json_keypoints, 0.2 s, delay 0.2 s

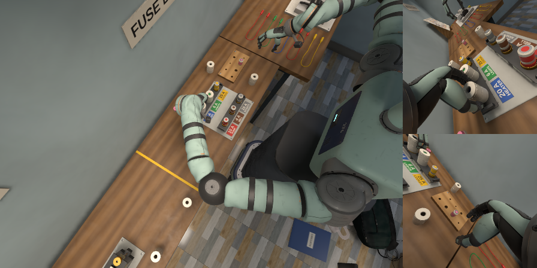R 426 -299 151, 0 0 -100, 99 16 0, 47, tips 12 10 105, 18 69 106, 3 69 106. L 545 70 75, 0 2 -100, -13 99 2, 46, tips 12 -10 104, 18 -69 105, 4 -68 105. Base. Camera 370 397 860, 14 -27 -95, -86 -51 2
{"right": {"points": [425.9, -299.2, 271.3, 392.9, -303.8, 151.2, 458.8, -293.4, 151.3], "thumb": [12.2, 9.8, 104.7], "index": [17.9, 69.0, 105.8], "middle": [3.1, 69.3, 105.6]}, "left": {"points": [545.3, 68.0, 194.9, 540.6, 103.0, 75.6, 549.4, 38.0, 74.3], "thumb": [12.4, -10.5, 104.4], "index": [17.9, -69.0, 105.2], "middle": [3.6, -68.4, 105.0]}, "base": [0.0, 0.0, 0.000]}

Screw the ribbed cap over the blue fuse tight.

{"right": {"points": [425.9, -299.3, 271.2, 392.7, -304.1, 151.2, 459.0, -293.7, 151.2], "thumb": [12.2, 9.5, 104.7], "index": [17.9, 69.2, 105.8], "middle": [3.2, 69.3, 105.6]}, "left": {"points": [545.0, 67.5, 195.2, 516.4, 87.0, 75.6, 571.7, 49.9, 74.8], "thumb": [12.5, -9.3, 104.4], "index": [17.8, -68.9, 105.1], "middle": [3.8, -69.1, 104.9]}, "base": [0.0, 0.1, 0.001]}
